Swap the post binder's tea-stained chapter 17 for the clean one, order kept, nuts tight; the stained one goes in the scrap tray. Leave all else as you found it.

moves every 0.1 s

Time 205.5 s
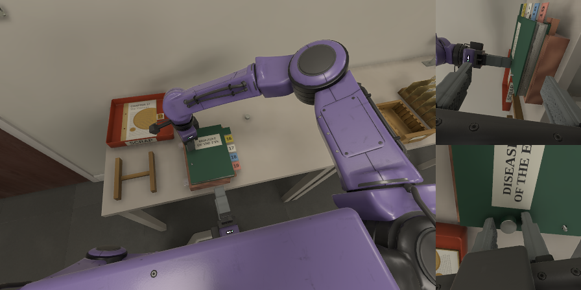C560 R473653338500600500550500414036e546560322 L501646290476506597501600494094e430640242 E488560

hold
R500498501500496500500
R500495500500488500500
R502489501500475500500e508502502
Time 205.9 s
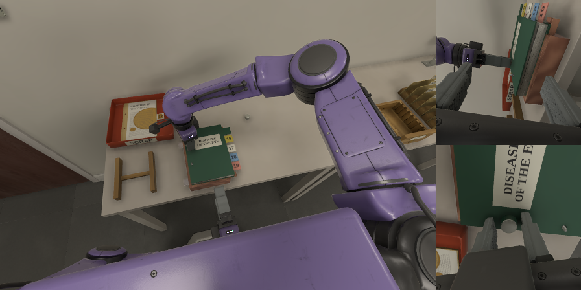C560 R473653338500600500553500415036e546560322 L501646290476506597501600494094e430640242 E488560

R505483503500458500500e514504503
R514482509500444500500e524506504
R526486518500435500500e534509504
R538492526500431500500e540514504
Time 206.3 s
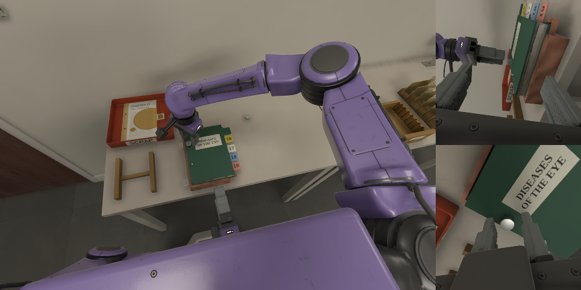C560 R476648340500600500589500454036e553561323 L501646290476506597501600494094e430640242 E488560

R548498533500429500500e547519502
R553501537500429500500e546520500
R556503538500429499500e546522497
R556503538500428499500e542519494
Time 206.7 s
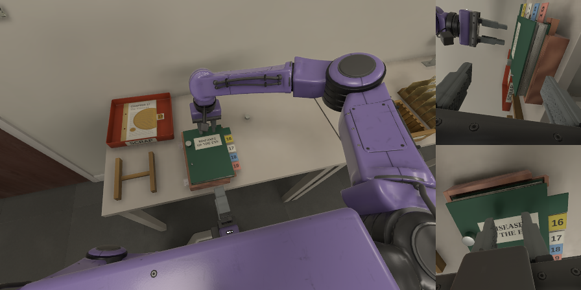C560 R492647351499600500595501530036e567568324 L501646290476506597501600494094e430640242 E488560

R556503538501428499500e538518493
R556503538501428500500e535517492
R556503538500428500500e531516491
R556503538500428500500e527516491
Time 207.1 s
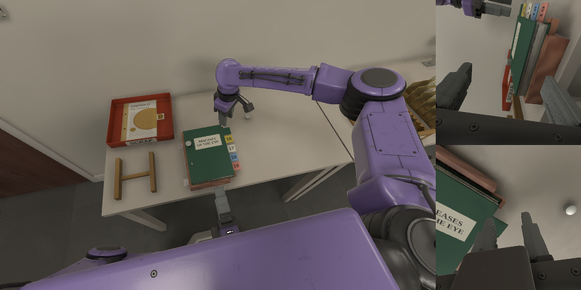C560 R510648364500600500545500589036e579573321 L501646290476506597501600494094e430640242 E488560

R555503538500428500500e524515490
R551507536501428500500e518514492
R543514531501429500500e510518494
R532522526501430500500e502518497
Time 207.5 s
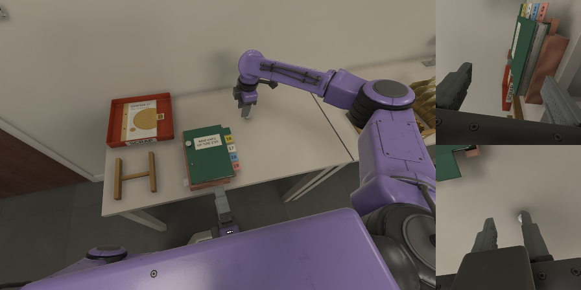C560 R526650376499600499468500595036e586578319 L501646290476506597501600494094e430640242 E488560

R520528520501431500500e495520499
R512529515501439500500e492520500
R506524510501452500500
R504517506501469500500
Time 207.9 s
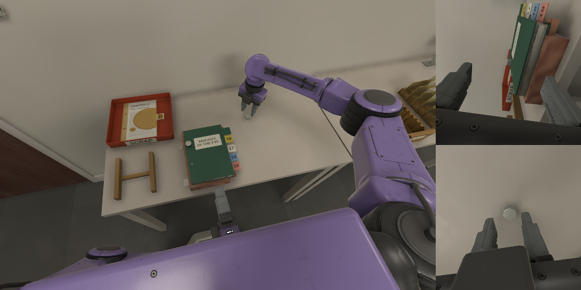C560 R532658381500600499418500557036e584584318 L501646290476506597501600494094e430640242 E488560

R501509503501483500500
hold
hold
hold
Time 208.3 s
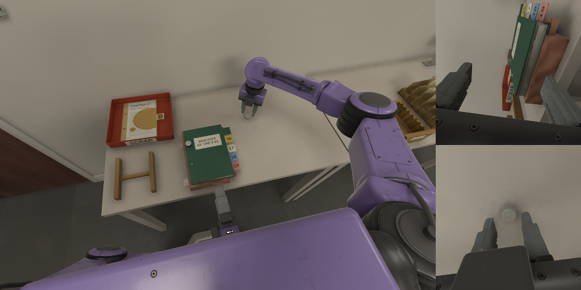C560 R532661382500600500408500539036e583586318 L501646290476506597501600494094e430640242 E488560

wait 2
R500502500
R500505500
R500511500
R500516500
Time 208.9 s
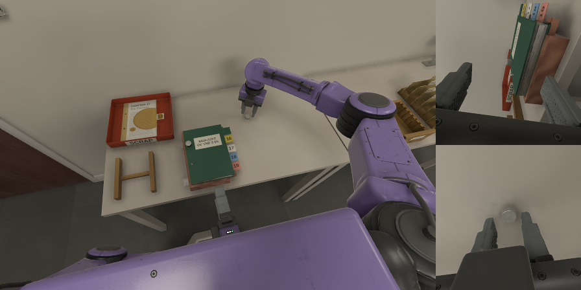C560 R532662382500600500408500539036e583586318 L501646290476506597501600494094e430640242 E488560

R500518500
R500518500
R500514500
R500510499
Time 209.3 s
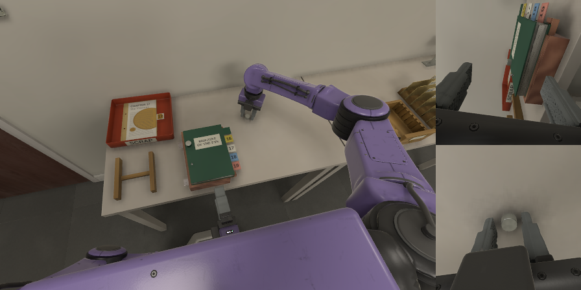C560 R532668382500600500408500539036e581588318 L501646290476506597501600494094e430640242 E488560

hold
R500502500500500500464
hold
hold
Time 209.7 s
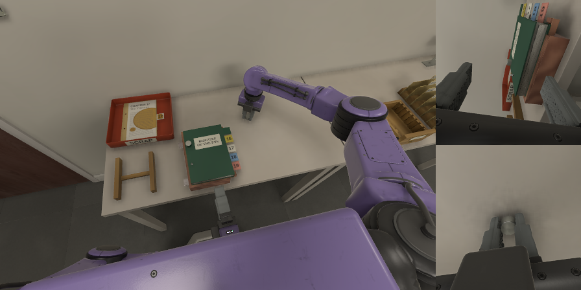C560 R532669382500600500408500539020e581589318 L501646290476506597501600494094e430640242 E488560

hold
R500499500
R500493500500498500500
R500484500500495500500e505496499
R500468500500489500500e509490499
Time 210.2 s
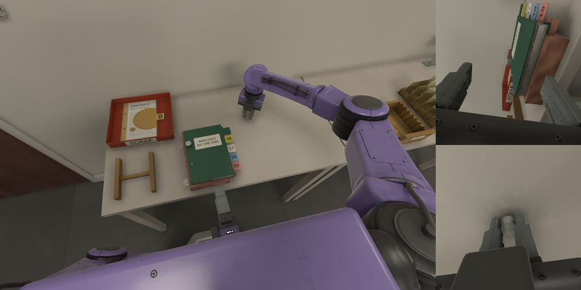C560 R532667382500600500407500536020e581588318 L501646290476506597501600494094e430640242 E488560

R499455499500483500500e512484499
R495448494500478500500e513480500
R490450487500474500500e512481500
R477461472500469499500e510486499
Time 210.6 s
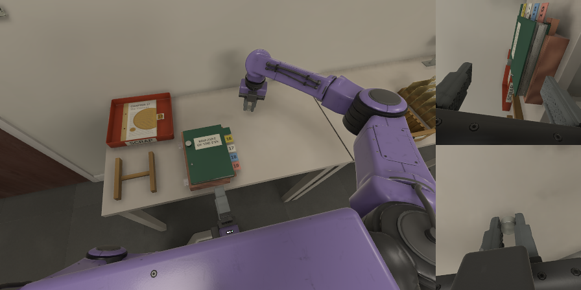C560 R531651380500600501401500513020e585583318 L501646290476506597501600494094e430640242 E488560

R465474458499466500500e506492499
R454486446499463500500e501498500
R449493440499462500500e497500501
R446497436499461500500e491503503
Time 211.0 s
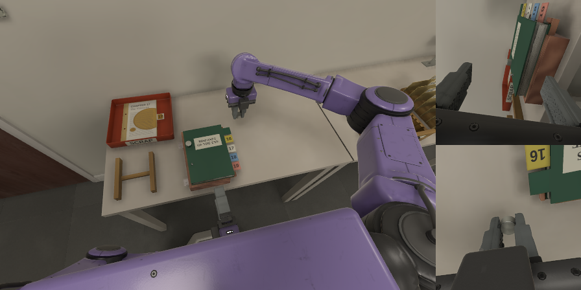C560 R517646364500600500404500473020e587581318 L501646290476506597501600494094e430640242 E488560

R445498435500461500500e485505505
R445498435499461500500e479504507
R446498435500462500500e473506508
R446498435499461500500e466505509
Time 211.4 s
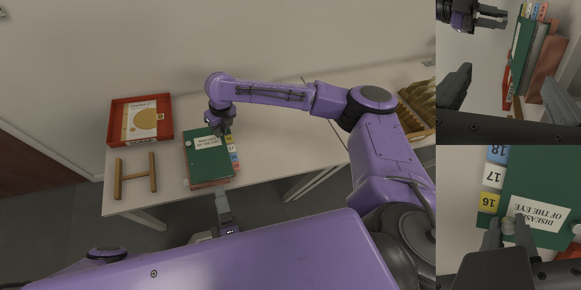C560 R499645343500600500424500435020e581582320 L501646290476506597501600494094e430640242 E488560

R446498435500461500500e462507508
R449500440499461500500e459508507
R453503446500462500500e459511504
R463508460499463500500
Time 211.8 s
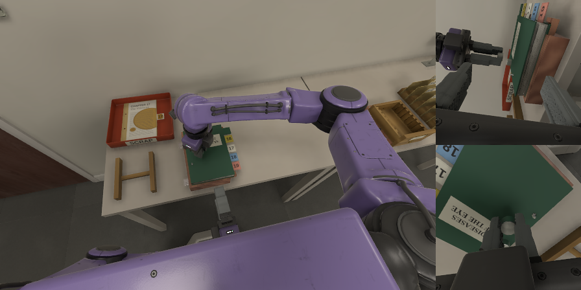C560 R485645326501600500454500411020e569585322 L501646290476506597501600494094e430640242 E488560

R473512472500465501500
R484512485500472501500
R492510492500480501500
R498506498500489500500
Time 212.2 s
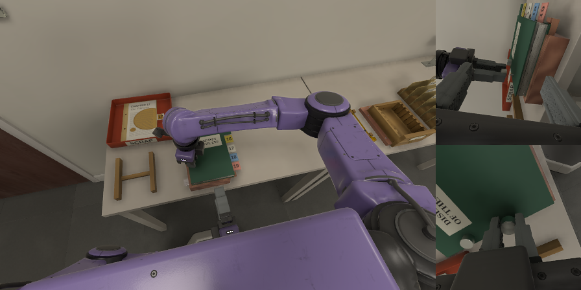C560 R478649318500600500489500401020e562589322 L501646290476506597501600494094e430640242 E488560

hold
hold
R500500500
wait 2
R500500500
R500501500
R500503500
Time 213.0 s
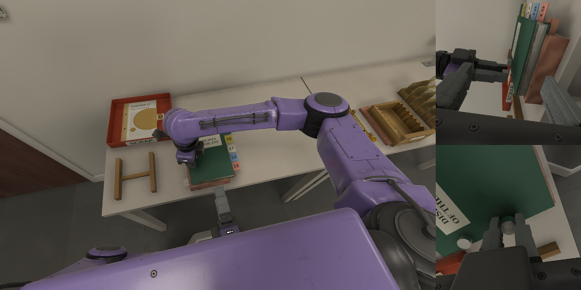C560 R478650318500600500491500400020e561589322 L501646290476506597501600494094e430640242 E488560

R500506501e500507498
R500508501
R500509501
R500508500
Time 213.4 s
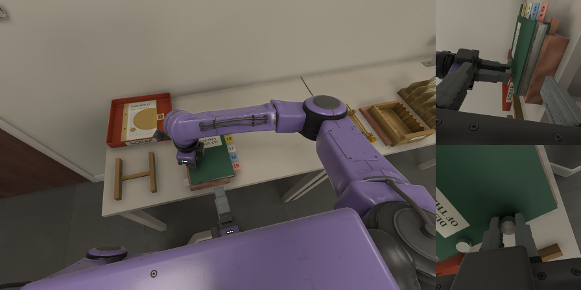C560 R478652319500600500491500400020e561591321 L501646290476506597501600494094e430640242 E488560

R500507500
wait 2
R500506500
R500503500
R500500500
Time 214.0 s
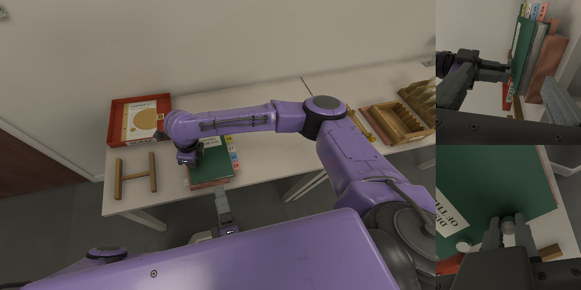C560 R478652319500600500491500400020e561591321 L501646290476506597501600494094e430640243 E488560

R500496500
R500494500
R500493499
R500495499
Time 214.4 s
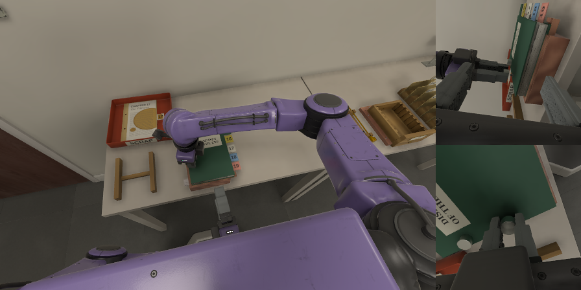C560 R478651318500600500491500400020e561590321 L501646290476506597501600494094e430640242 E488560

hold
hold
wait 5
R500501501
R500502501
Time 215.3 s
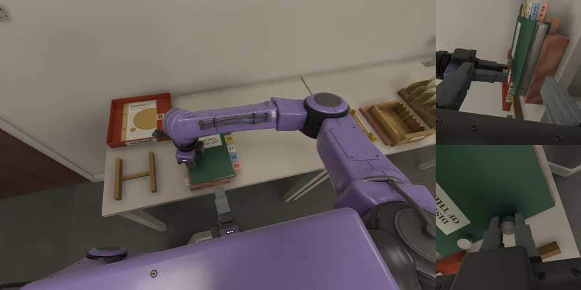C560 R478650318500600500491500400020e561589321 L501646290476506597501600494094e430640242 E488560

R500504501
R500506501
R500507501
R500508501
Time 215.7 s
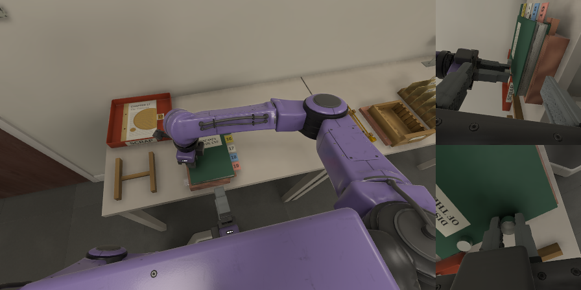C560 R478651319500600500491500400020e561590321 L501646290476506597501600494094e430640242 E488560

R500507501e500508498
R500508500
hold
hold
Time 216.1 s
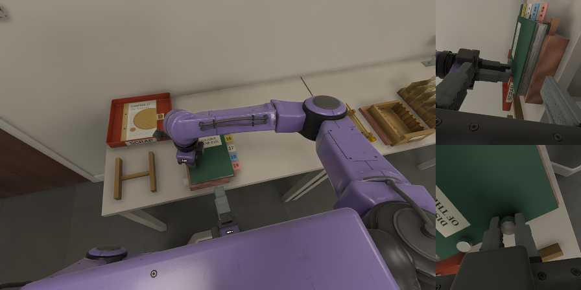C560 R477652319500600501491501400020e561591322 L501646291476506597501600494094e430640243 E488560

hold
R500506500
R500504500
R500501500
R500497500
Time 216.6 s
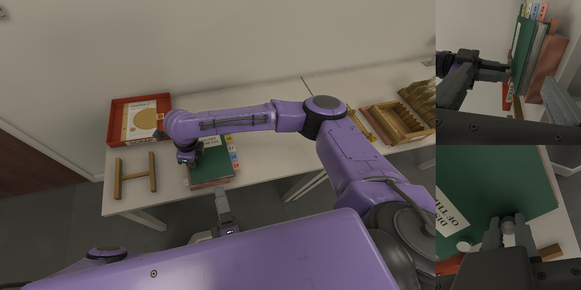C560 R478652319500600500491500400020e561591321 L501646290476506597501600494094e430640242 E488560

R500495500
R500494500
R500495500
R500497500
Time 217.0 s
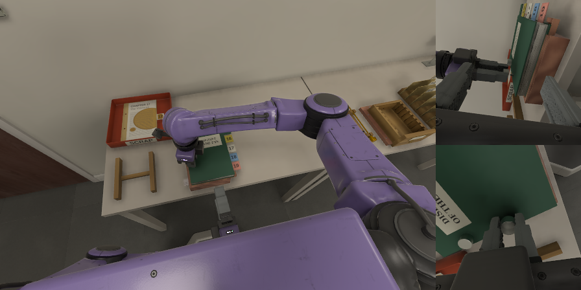C560 R478650319500600500491500400020e561590322 L501646290476506597501600494094e430640242 E488560

hold
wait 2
R500501499
hold
R501504498
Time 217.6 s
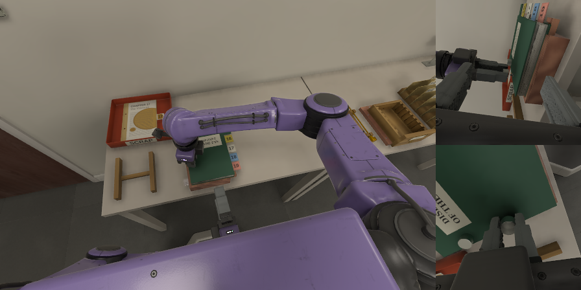C560 R478650319500600500491500400020e561590321 L501646290476506597501600494094e430640242 E488560

R501505497
R501508497
R500508498
R500508499
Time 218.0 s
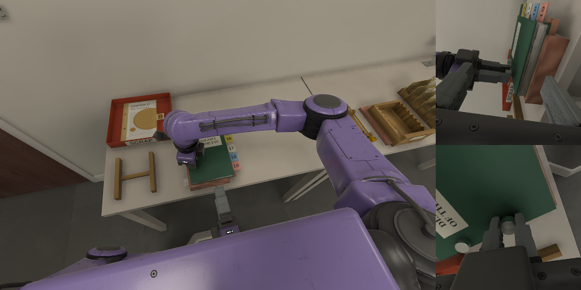C560 R478652318500600500491500400020e561590321 L501646290476506597501600494094e430640242 E488560

R500508500
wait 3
R500506500
R500504500
R500501500
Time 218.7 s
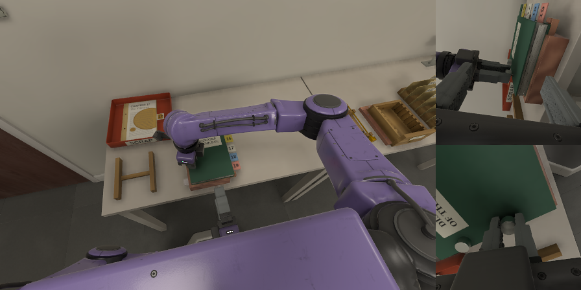C560 R478652318500600501491501400020e561590322 L501646290476506597501600494094e430640243 E488560

R500497500e501500500
R500495500e501500500
R500494500
R500495500
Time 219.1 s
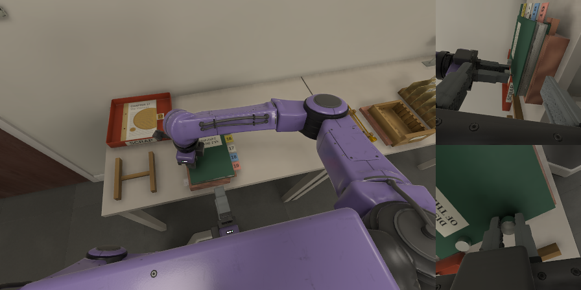C560 R478651318500600500491500400020e562590321 L501646290476506597501600494094e430640242 E488560

R500497500
hold
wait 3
R500501500
R501503501
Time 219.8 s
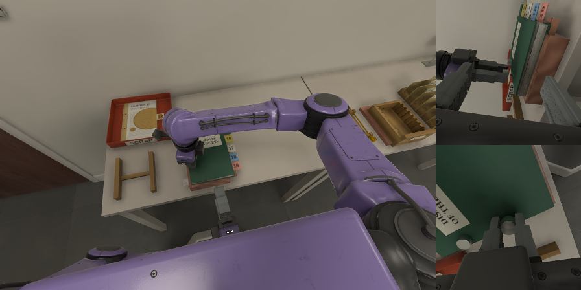C560 R478650318500600500491500400020e562590321 L501646290476506597501600494094e430640242 E488560

R501506501
R501508501
R501509501
R500508501
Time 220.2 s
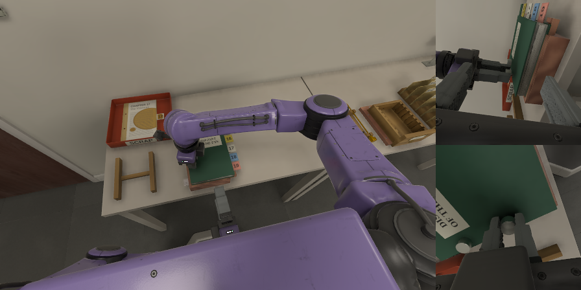C560 R478652318500600500491500400020e562591321 L501646290476506597501600494094e430640242 E488560

R500508501
hold
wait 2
R500506501
R500504501
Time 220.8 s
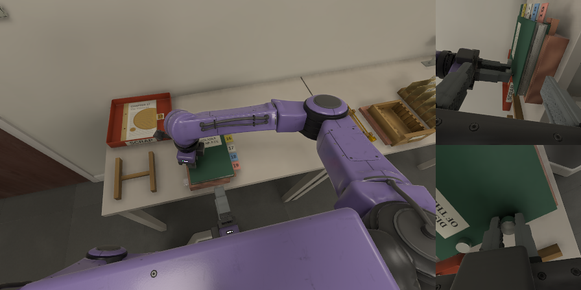C560 R478652319500600500491500400020e562591322 L501646291476506597501600494094e430640243 E488560

R500501501
R500497501
R500495501
R500494500
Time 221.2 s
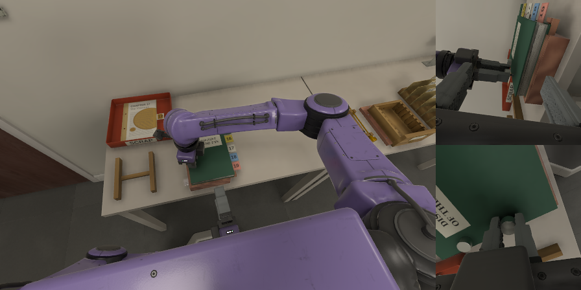C560 R478651318500600500491500400020e562590321 L501646290476506597501600494094e430640242 E488560

hold
R501497499
hold
hold
hold
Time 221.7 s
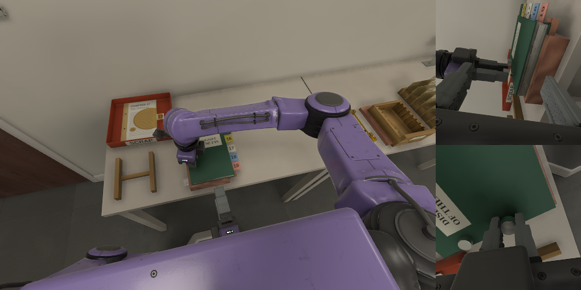C560 R478650318500600500491500400020e562589322 L501646290476506597501600494094e430640242 E488560

R499500500
R498501500
R497503500e498506498
R497505500
R498508500
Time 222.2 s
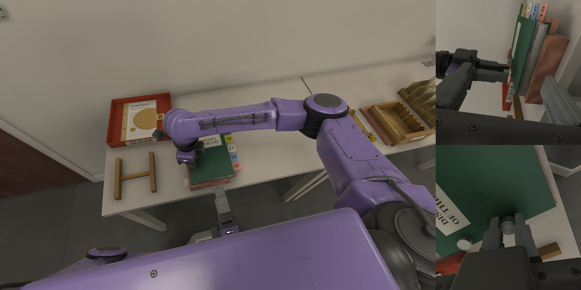C560 R478651318500600500491500400020e561590321 L501646290476506597501600494094e430640242 E488560

R498509500
R499508500
R500506499
R500504500
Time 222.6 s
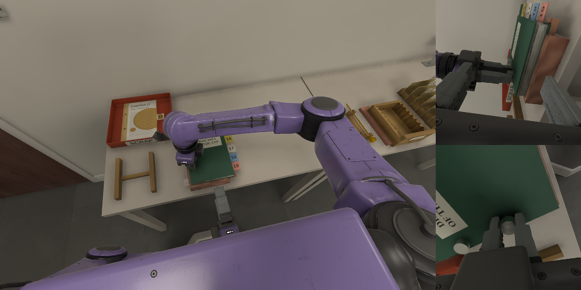C560 R477653318500600500491500400020e561592321 L501646290476506597501600494094e430640242 E488560

hold
hold
hold
R500503500500525500500e501498501
R500503500500550500500
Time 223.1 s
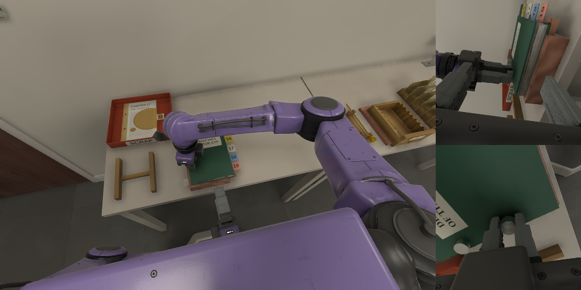C560 R477653319500600500491500400020e561592321 L501646290476506597501600494094e430640242 E488560

R500503500500571500500e500490503
R500503500500578500500e500489503
R500502500500580500500
R500502500500581500500e499488503
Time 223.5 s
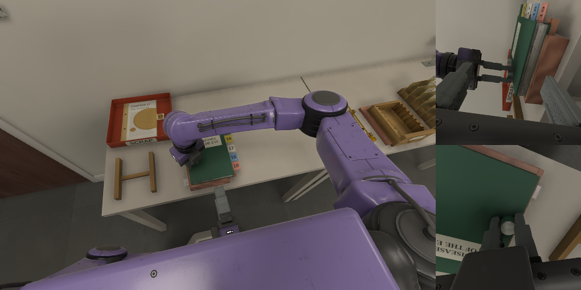C560 R477653319500600500427500432020e560588322 L501646290476506597501600494094e430640242 E488560

R500502500500582500500
R500502500500582500500e498487503
R500502500500582500500e498488502
R500502500500581500500
